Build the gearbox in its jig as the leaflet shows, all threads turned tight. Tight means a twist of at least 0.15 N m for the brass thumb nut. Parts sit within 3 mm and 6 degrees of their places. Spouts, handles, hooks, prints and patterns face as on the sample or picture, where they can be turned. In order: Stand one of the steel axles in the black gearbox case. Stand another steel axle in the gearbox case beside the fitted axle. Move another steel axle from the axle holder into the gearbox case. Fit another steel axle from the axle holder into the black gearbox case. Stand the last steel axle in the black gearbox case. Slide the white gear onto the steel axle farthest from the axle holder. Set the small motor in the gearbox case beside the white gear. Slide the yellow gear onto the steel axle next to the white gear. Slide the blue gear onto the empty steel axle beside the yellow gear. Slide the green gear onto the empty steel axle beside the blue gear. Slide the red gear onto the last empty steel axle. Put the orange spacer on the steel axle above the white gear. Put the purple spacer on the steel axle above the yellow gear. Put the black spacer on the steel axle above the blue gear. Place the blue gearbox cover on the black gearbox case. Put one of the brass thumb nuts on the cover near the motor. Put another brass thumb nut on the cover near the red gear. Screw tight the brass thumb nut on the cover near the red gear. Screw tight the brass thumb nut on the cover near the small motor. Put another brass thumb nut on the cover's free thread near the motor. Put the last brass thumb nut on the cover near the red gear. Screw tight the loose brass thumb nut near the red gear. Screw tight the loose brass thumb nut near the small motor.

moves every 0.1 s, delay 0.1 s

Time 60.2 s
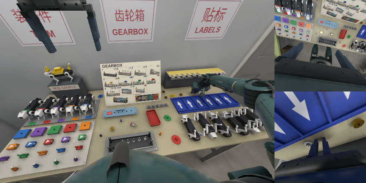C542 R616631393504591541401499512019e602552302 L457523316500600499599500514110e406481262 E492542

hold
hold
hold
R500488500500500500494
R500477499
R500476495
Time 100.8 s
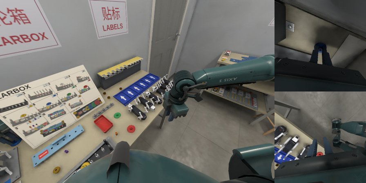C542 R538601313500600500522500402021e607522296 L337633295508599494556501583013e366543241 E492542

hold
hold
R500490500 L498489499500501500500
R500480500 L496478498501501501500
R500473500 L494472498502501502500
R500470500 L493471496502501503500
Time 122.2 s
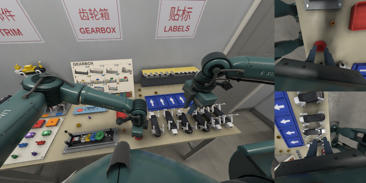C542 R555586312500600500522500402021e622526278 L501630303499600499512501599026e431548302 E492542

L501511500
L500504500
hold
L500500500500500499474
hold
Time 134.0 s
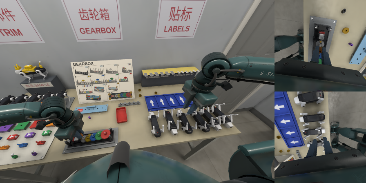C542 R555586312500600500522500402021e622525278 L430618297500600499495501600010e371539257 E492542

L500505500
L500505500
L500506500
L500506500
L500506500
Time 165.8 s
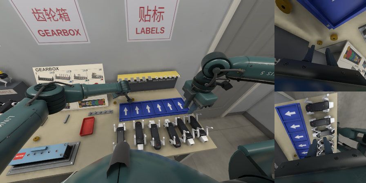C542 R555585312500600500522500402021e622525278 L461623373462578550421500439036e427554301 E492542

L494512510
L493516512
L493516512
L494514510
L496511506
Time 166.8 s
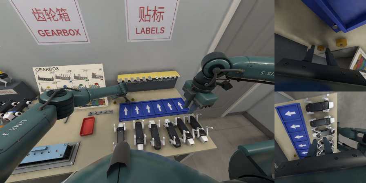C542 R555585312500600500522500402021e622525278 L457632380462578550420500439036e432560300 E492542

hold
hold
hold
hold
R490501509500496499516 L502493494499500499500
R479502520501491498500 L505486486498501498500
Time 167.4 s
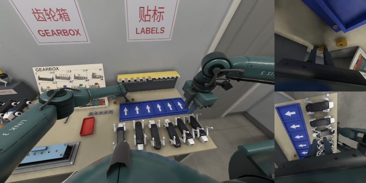C542 R555585312500600500522500402021e622525278 L457632380462578550421500439022e432560300 E492542

R468504530501484497500 L508481471495503496500
R461507537502479496500 L510480455492504495500
R457511540503476496500e450488545 L507478445490503493500
R457513541503474496500 L501478439488501492500
R458515541504473496500 L493479436486500492500
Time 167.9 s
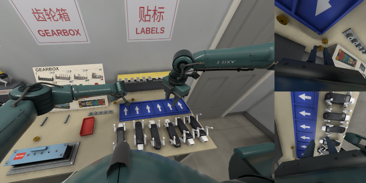C542 R535590331506600504555500417037e597518303 L461621358473587541418501443022e412551296 E492542

R458516541505473496500 L486481436486499491500e456488479
R457517541505472497500 L479482438486499491500e454486474
R457518541505472497500 L474482439486498491500
R459520540506472498500 L472481440487497492500
R459522540507472498500 L471479442488497492500
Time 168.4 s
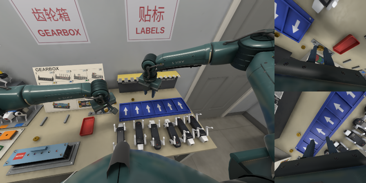C542 R514598351509599514587500450037e576522314 L452611327486597521418501442022e392545285 E492542

R460526539507472499500e459520510 L474480446489498493500
R461530537507473499500 L479482451490498493500
R469533531506476500500 L486489464491499495500
R477534523505480500500 L492496476493499496500
R486528515504486501500 L497499488
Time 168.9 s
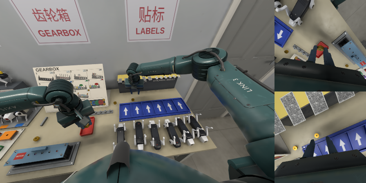C542 R492615371499596528600500502037e552539319 L439602299498600501421499439022e374542263 E492542

R494520508503491500500
R499510504
hold
hold
hold
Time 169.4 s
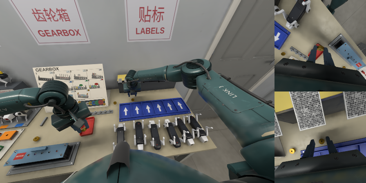C542 R489622374496595531599500513037e550542319 L439602297500600499421499439022e373542262 E492542

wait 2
R502510496
R503520492500499501500
R502523494
R501518498500500500500
R500511499
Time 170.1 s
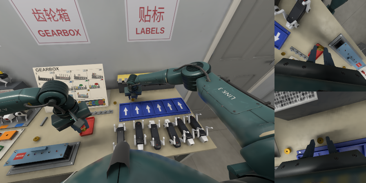C542 R490629372495595531599501513037e550547319 L439602297500600499421499439022e373542262 E492542

hold
hold
R500500500500500500463
hold
hold
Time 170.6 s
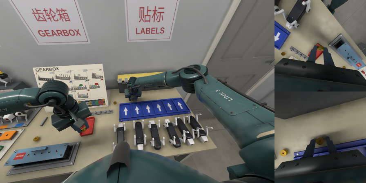C542 R490631372495595531599501513033e550547319 L439602297500600500421499439022e373542262 E492542

hold
hold
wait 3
R500487499500497500500
R500473498500493500500
R500461493500486500500
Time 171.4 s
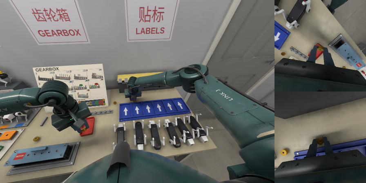C542 R490628372494595531599501517023e552544319 L439602297500600499421499439022e373542262 E492542

R501454486500480500500
R502452477500475500500
R503454469499473500500
R504458462499472500500
R505461457499471500500
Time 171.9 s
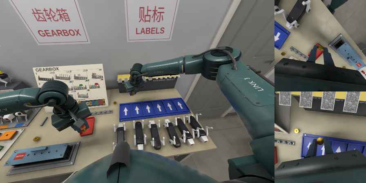C542 R491606362484595527586500551023e565531318 L439602297500600499421499439022e373542262 E492542

R506466454499471500500e530480489
R506472453499472500500e526483489
R505481456500475500500
R505490463500479499500
R503501474499485499500
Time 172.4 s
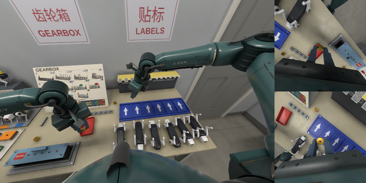C542 R494589338472595516549500587023e581522313 L439602297500600500421499439022e373542262 E492542

R501507485499491500500
R501507493
hold
hold
hold
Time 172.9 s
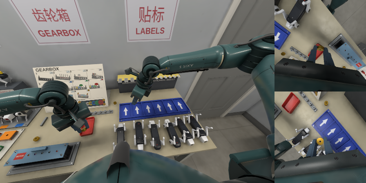C542 R495591330471595511536500593023e584523312 L439602297500600499421499439022e373542262 E492542

B500501500
B500503500
B499507500
B498511500
R499499500 B498515500
B498518500
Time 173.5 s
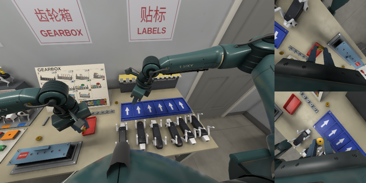C542 R495591330471595511536500593023e584523312 L439602297500600499421499439022e374542262 E492542

B497521500
B496524500
B496526500
B496529500
B496531500
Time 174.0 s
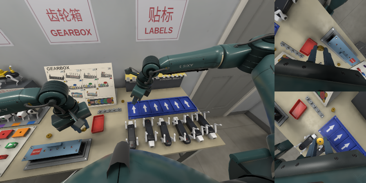C542 R495590330471595511536500593023e585523312 L439602297500600500421499439022e375542262 E492542

B495534500
B495535500
B495537500
B495537500
B494538500
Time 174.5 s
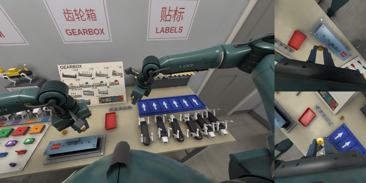C542 R495590330471595511536500593023e584523312 L439602297500600499421499439022e373542262 E492542

B494538500
B495539500
B495538500
B495537499
B495536499
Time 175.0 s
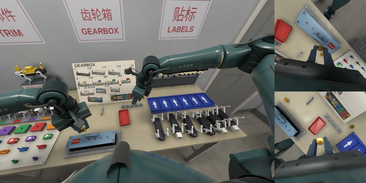C542 R495590330471595511536500593023e584523312 L439602297500600499421499439022e373542262 E492542

B495535500
B495533500
B495531500
B496529500
B497526500
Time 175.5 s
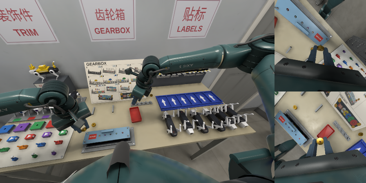C542 R495590330471595511536500593023e585523312 L439602297500600500421499439022e375542262 E492542

B497523500
B497520500
B497517500
B498514500
B499511500
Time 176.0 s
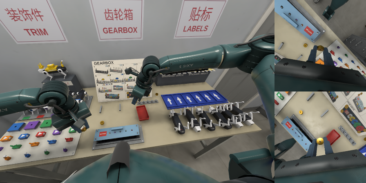C542 R495590330471595511536500593023e584523312 L439602297500600500421499439022e373542262 E492542

B499507500
hold
hold
hold
hold
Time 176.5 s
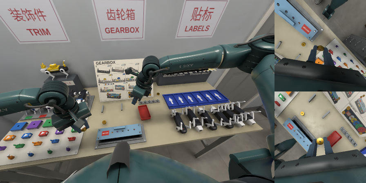C542 R495590330471595511536500593023e583523312 L439602297500600500421499439022e373542262 E492542

hold
hold
R502504490 L499500508502507501500
R503509479 L498500516504515503500
R505521470 L497500522507524504500
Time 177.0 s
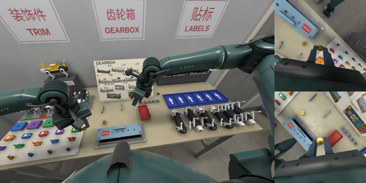C542 R496592326471595511536500593023e585524311 L439602301498600502415499448022e374542263 E492542

R506531466 L497501526510530504500
R505535470 L498503524512533503500
R503533479 L499504518512535502500
R501526489e495511504 L501505510512535501500e490500484
R501518496 L503506504512535499500
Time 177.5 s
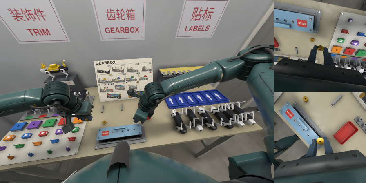C542 R498609313471595511536500593023e584531313 L438604311502597524400500507022e372543260 E492542

R500509499 L505506497512535497500
L507507491512535496500
L508507486511534494500
L508507482509534493500
L508507478508535492500
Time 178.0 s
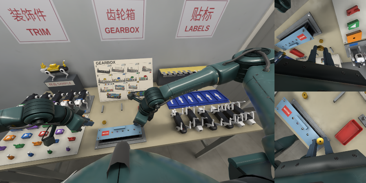C542 R498611313471595511536501593023e584532313 L441607307527590534421501561022e367545246 E492542

L509508474507534491500
L508507474506531491500
L507506477505527492500
L505505483503520493500
L503504488502513495500
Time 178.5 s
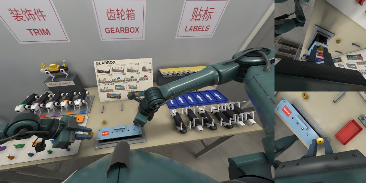C542 R498611313471595511536500593023e584532313 L445610294557579520465501594022e364545231 E492542

hold
L500501498500502500500
L500500500
hold
hold
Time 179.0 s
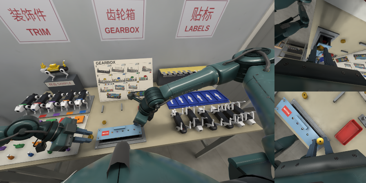C542 R498611313471595511536500593023e584532313 L446611292561578516473501596022e364545230 E492542

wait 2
R502500500 L501500500
R504501499 L503500501
R505501498 L505500501
R505501498 L505501502
R504503499 L505501502
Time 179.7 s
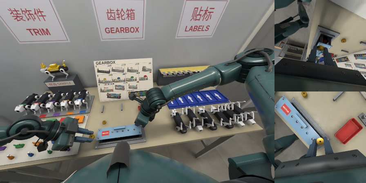C542 R499612312471595511536501593023e585532313 L447611292561578516473501596022e364546231 E492542

R503505499 L505501502
R502505499 L505500502
R501505500 L505501502
R500505500 L505501502e501498508
R500505500 L505502502
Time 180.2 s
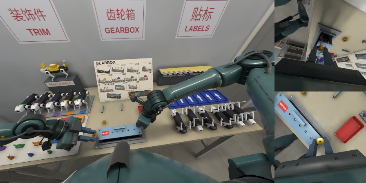C542 R501614312471595511536501593023e586533312 L450612294561578516473501596022e365547235 E492542

R500504500 L504502502
R500502500 L503504501
L503505501
L502505501
L500505501
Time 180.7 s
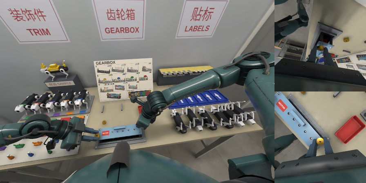C542 R501615312471595511536500593023e586534313 L452614294561578516473501596022e365547238 E492542

L499505500
L499505500
L499503500
R500500500 L500500500
hold
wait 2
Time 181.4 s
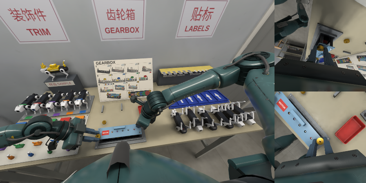C542 R500615312471595511536500593023e586534313 L452615294561577516473501596022e366547239 E492542

hold
hold
R500500500500500500510 L499500500500500500510
R500500500500500500508 L499500500500500501509
hold
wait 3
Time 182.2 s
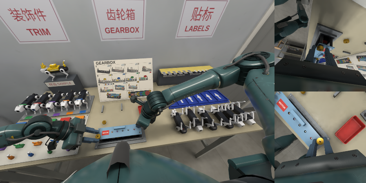C542 R500615312471595511536500593027e586534313 L452615294560578516473501596031e366547239 E492542

hold
R500501500498497494500 L500501500497496506500
R501501500496494486500 L500501500494490515500
R501501500494492482500 L500501501493486520500
R500501500494492481469 L499501501492485521500
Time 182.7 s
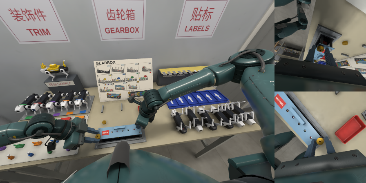C542 R501616312480598507532500595031e580532315 L452616294551585516467502594031e366547243 E492542

R500500500496494486500 L499501501490485520500
L498501501489485520500
L499501500488485519500
L500500500487485518500e527496544
L499501500490476512500
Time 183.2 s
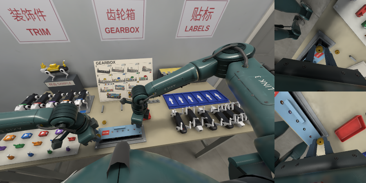C542 R501616312499600500524500597023e570530317 L452616295512599507442501581031e376547266 E492542

L499501500495462505500
L499500499499454501500e503504502
L500500500501452500500
L500500500501451500500
L500500499500451500500e500504499
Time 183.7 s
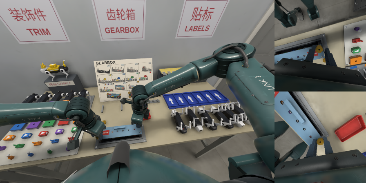C542 R501616312499600500524500597023e570530317 L451616295499600500403499526031e381548273 E492542

L500500500500452500500
L500501500500452500500
L500500500501452500500
L500500500501452500500e499505498
L500500500500451500500
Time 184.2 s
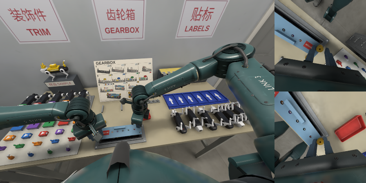C542 R501616312499600500524500597023e570530317 L451617295499600500426499433031e381552272 E492542

L500500500500452500469
L500500500500466500500
L500500500500486500500e500497501
hold
hold
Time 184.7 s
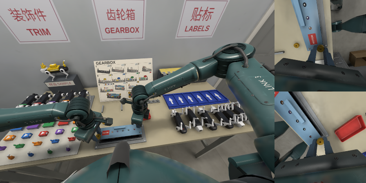C542 R501616312499600500524500597023e570530317 L451616295499600499475499403022e381553272 E492542

hold
L501500500500524500500
L501500500500549500500
L500500500500559500500
L500501500499560500500
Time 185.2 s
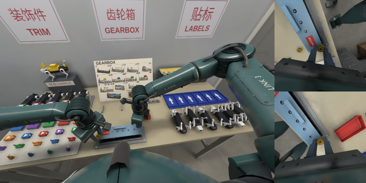C542 R501616312499600500524500597023e570530317 L451616295499600500434499425022e381552272 E492542

L500501500499560500500e500493502
L499501499499559500500
L498501499499559500500e501491502
R501500500500504499500 L498501499499559500500
R501500500500525499500 L497501499500560501500
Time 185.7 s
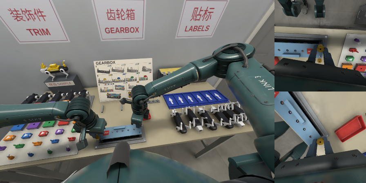C542 R500616312499600500524500597023e570530317 L452617295500600500401500516022e381548273 E492542

R501501500500547500500 L497501499500560501500
R501501500500557500500e501499500 L496501500499559502500e501492503
R501501500499560500500 L495501500500559502500e501490502
R501501500499560500500 L495501501500559501500e499492500
R501501500499560500500 L494501501500559502500e500492501
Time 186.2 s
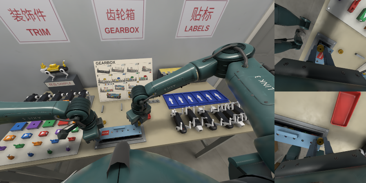C542 R500616312499600501591501541023e569530317 L452617294501600499482501598022e381545274 E492542

R501502499499560500500 L494501502500559502500
R500502499499560500500 L494501502500559502500
R500501499499560501500e501501500 L495501503501559502500
R499501499499560501500 L495501503501559501500
R499501499499560501500 L496501504501559501500
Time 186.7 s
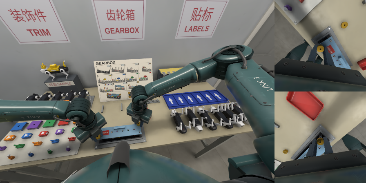C542 R501617312499600501583501445023e570531317 L452617294501600499574500568022e382542275 E492542

R499501499500560501500 L496501504501559501500
R499501499500559500500e500500500 L497501504501559501500e502492502
R499501500500560501500 L498501505501559501500e503490504
R499501500500560501500 L498501505501559500500
R499501500500559501500 L499501504501551500510
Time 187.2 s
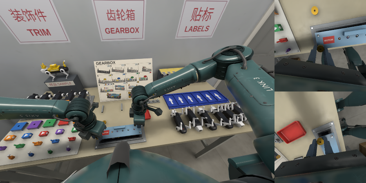C542 R501616312499600501475501403023e570532317 L451617294500600498589499454022e383538276 E492542

R499501500500559501500e500502500 L500501504501510500509
R499501500499559501500 L500500502501465500500
R499501500499560501500 L500499500501444500500
R499501500500560500500e500501500 L500500500501441500500e498504500
R500501500500560500500 L500500501500441501500
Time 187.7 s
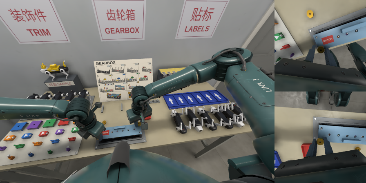C542 R501616312499600501405500469023e571534317 L451617295500600499595500469031e382539275 E492542

R500501501499559501500 L500500500500441500500
R500501501499559501500e502502500 L500500500501440500500
R500501501500552500510 L500500500501440500500
R500500500500511500508 L500500500500440500500
R500499499500466500500 L500500500500441500500e499505499
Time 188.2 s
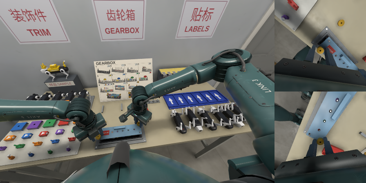C542 R501617312499600501427499568027e571534317 L451617295499600500570501572031e382542275 E492542

R500499499500444500500e499496500 L500500500500441500500
R500500500500440500500 L500500500501441500500
R500500501501441500500 L499501500501440500500
R500501500501441500500 L500501500501440500500
R500499500500440500500 L500500500500441500500e499504499
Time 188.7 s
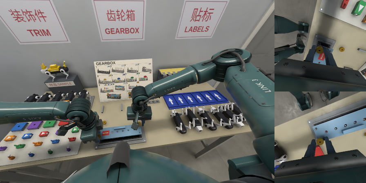C542 R501617312499600500401499486031e571534317 L451618295499600499466500594031e381546274 E492542

R500500500500440500500e499496499 L500500500500441500500
R500500500500441500500 L500499500501440500500
R500499500500441500500 L500499500501441500500
R500499500500441500500 L500500500501441500500
R500501500501440500500e498497501 L500501500500440500500e499506498
